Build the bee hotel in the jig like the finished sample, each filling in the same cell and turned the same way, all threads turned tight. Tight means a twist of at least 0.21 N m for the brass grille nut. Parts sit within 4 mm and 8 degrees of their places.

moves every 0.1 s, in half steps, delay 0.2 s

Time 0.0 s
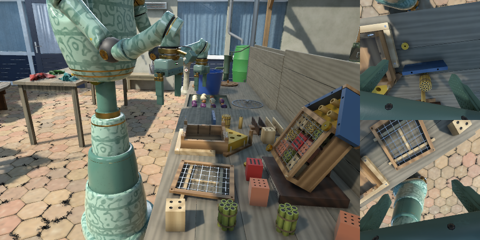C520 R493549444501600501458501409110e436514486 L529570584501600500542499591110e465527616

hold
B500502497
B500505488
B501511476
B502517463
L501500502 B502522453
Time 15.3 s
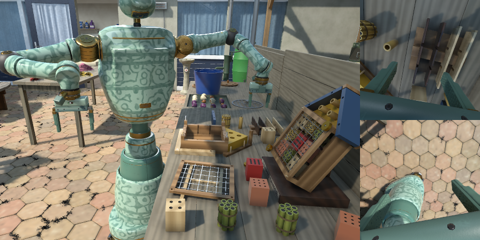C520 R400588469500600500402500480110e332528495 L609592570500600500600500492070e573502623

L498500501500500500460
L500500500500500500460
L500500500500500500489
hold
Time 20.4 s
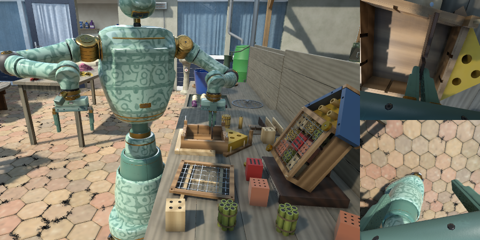C520 R400588469500600500402500480110e332528495 L540603523500600500600500492005e569556588

L498508504
L498510501
L498512501
L500512500
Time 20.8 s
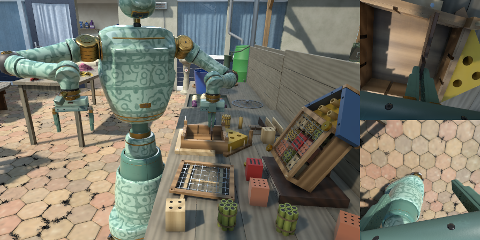C520 R400588469500600500402500480110e332528495 L539605523501600501600499492005e569557588

L500510500
L500510500
L501510502
L499510503
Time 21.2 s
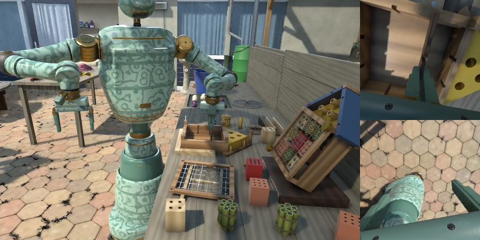C520 R400588469500600500402500480110e332528495 L539607523501600501600499492005e568558589

L498510501
L500510500
L500510500
L500510500
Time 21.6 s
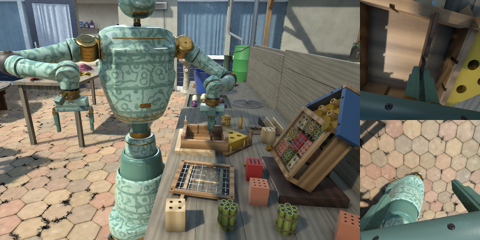C520 R400588469500600500402500480110e332528495 L539610523501600501600499492005e567559589

L500512500
L498512501
L498510501
L500510500
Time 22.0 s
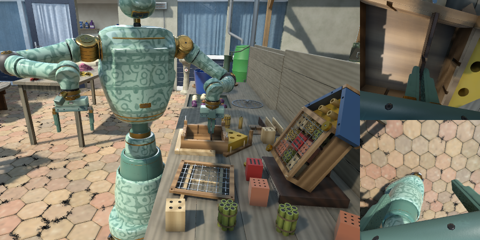C520 R400588469500600500402500480110e332528495 L539612523501600501600499492005e567560590

L500510500
L501510502
L501510502
L500510500
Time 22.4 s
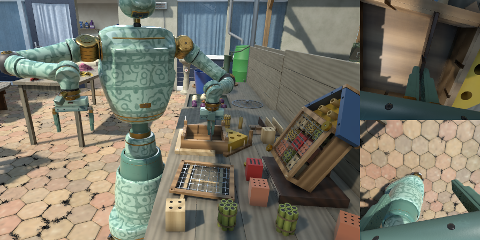C520 R400588469500600500402500480110e332528495 L539615523501600501600499492005e566562590

L498510501
L498510501
L500508500e493510504
hold
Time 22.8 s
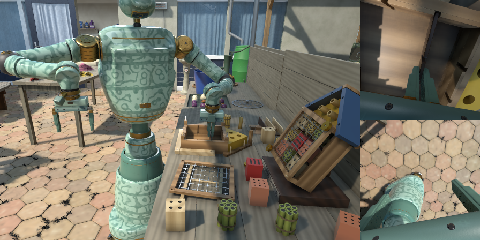C520 R400588469500600500402500480110e332528495 L539617523501600500600499492005e565563590

L500500500500500500500
hold
hold
hold
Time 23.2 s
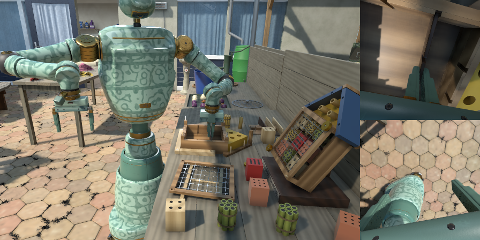C520 R400588469500600500402500480110e332528495 L539617523501600500600499492005e565563591

hold
hold
L498500501500500500511
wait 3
L501496502
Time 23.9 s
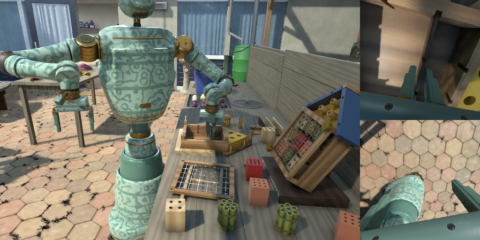C520 R400588469500600500402500480110e332528495 L539617523501600500600499492016e565563591

L501480502
L500460500
L500440500
L504426502
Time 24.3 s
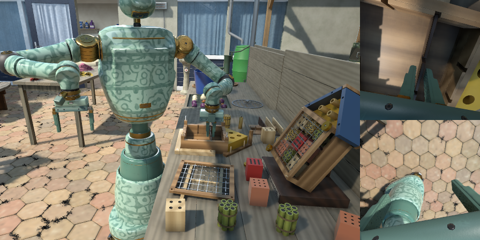C520 R400588469500600500402500480110e332528495 L539614523501600500600499492016e566561590

L524424511503500501500
L548434526506500501500
L571460539507500500500
L586486546509500499510
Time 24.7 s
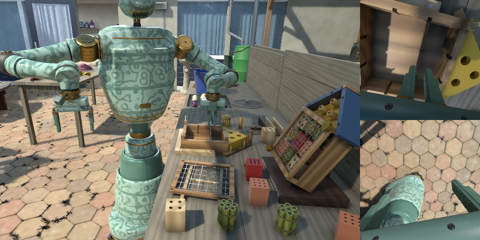C520 R400588469500600500402500480110e332528495 L544598526501600501600499492016e573551591

L591498550509500499500
L592500552509500499500
L592500552509500499500
L594500551509500499500
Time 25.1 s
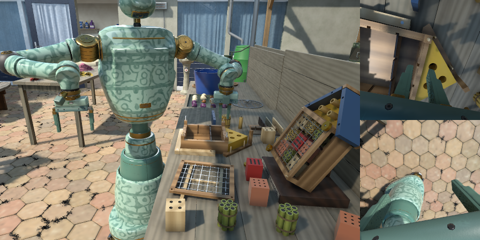C520 R400588469500600500402500480110e332528495 L560596535501600507600499492026e576540603

L594500551507500500500
L591500550507498500500
L591498550509498499500
L594498551509500499500
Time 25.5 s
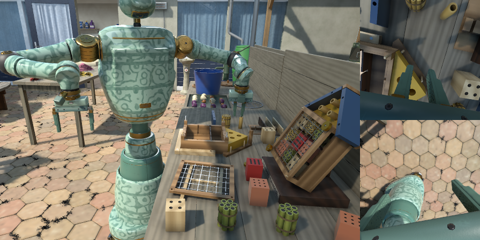C520 R400588469500600500402500480110e332528495 L580596546501599513600500492026e577530611

L594500551509500499500
L591500550509500499500
L587498548508500497500
L582498544508500497500
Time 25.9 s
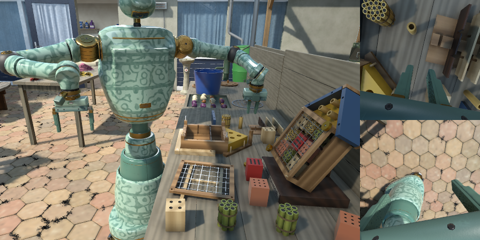C520 R400588469500600500402500480110e332528495 L600595557501598519600501493026e577526614

L565500536506500498500
L543500525504500499500
L522500512
hold
